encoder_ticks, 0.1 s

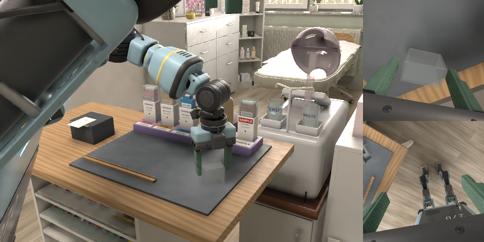R joints 154 -2 -83 55 -57 115 -112, 431 33 505, 0 0 -100, 0 -100 0, 110. L joints -51 127 53 99 96 -65 139, 497 342 58, -1 0 -100, 99 13 0, 72. Torso joints 436. Base. Camera 288 -479 534, 14 92 -37, 99 -17 -4
3796,2022,1105,2677,1398,3358,771,110,1469,3490,2652,3177,3142,1306,3627,72,436,0,0,2048

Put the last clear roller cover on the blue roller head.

3796,2022,1105,2677,1399,3357,771,110,1466,3495,2641,3173,3141,1321,3627,72,437,0,0,2048
